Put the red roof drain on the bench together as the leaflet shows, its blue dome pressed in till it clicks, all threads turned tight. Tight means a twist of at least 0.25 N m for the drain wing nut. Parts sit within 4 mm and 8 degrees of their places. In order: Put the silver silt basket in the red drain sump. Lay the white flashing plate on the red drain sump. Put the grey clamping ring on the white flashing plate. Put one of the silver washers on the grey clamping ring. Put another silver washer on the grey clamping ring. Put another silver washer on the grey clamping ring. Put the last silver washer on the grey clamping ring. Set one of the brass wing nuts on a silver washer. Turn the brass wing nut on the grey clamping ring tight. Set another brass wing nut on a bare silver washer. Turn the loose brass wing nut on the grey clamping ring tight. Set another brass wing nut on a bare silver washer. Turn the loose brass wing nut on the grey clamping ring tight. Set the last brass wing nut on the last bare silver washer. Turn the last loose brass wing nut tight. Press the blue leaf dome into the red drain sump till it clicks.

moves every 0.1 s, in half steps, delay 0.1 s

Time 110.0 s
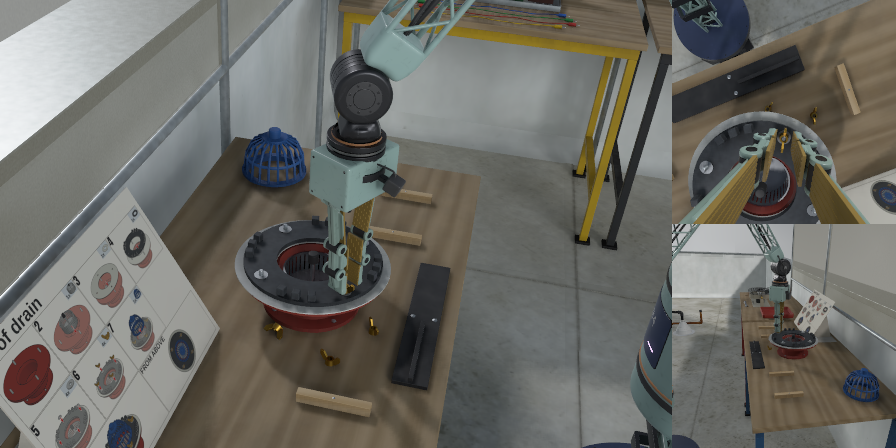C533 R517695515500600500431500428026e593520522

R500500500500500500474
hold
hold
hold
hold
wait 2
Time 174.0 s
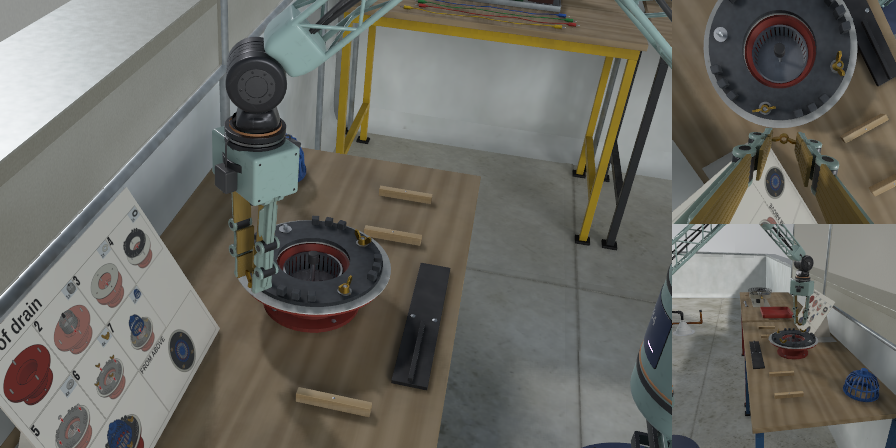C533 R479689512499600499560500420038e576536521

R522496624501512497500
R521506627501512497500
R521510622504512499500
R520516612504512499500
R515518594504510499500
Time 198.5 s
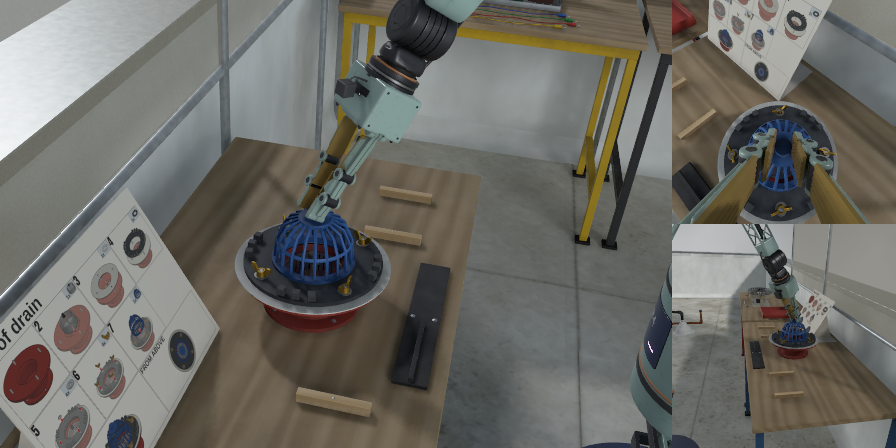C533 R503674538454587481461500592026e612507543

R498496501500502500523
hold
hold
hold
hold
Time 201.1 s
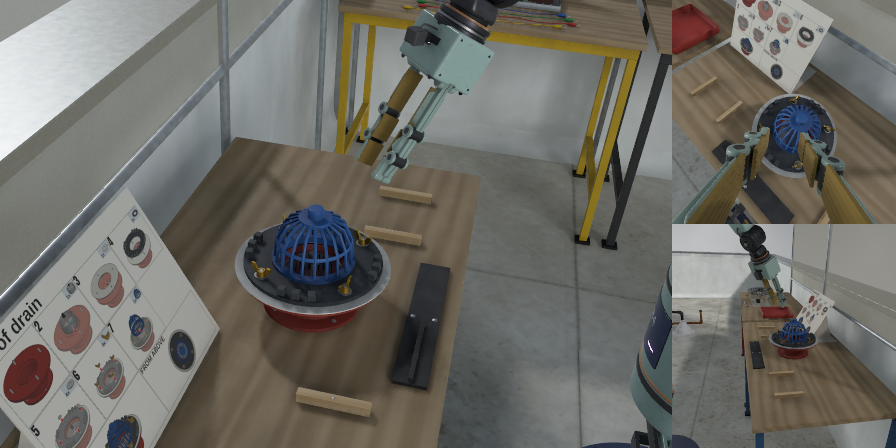C533 R528651537454587481462500592050e646492538

hold
hold
hold
hold
hold
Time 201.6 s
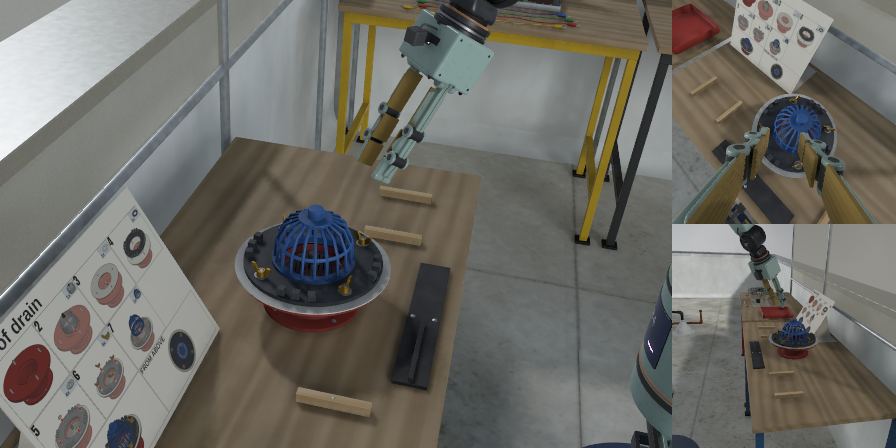C533 R528651537454587481462500592050e646492538

hold
hold
hold
hold
hold
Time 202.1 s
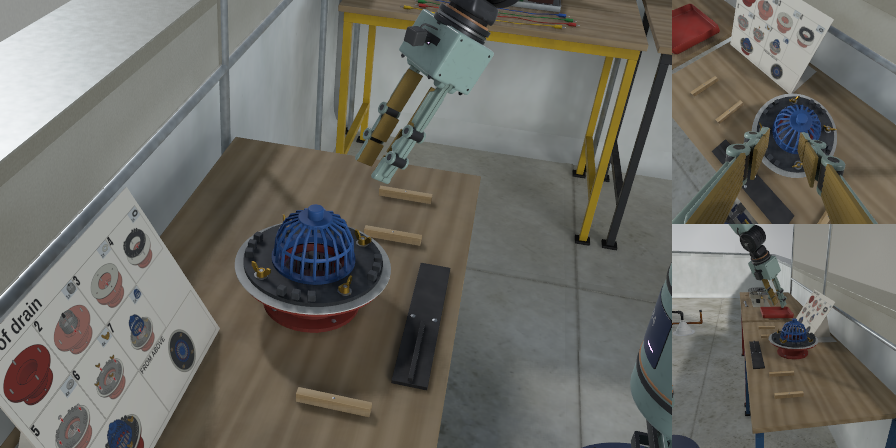C533 R528651537454587481462500592050e646492538

done
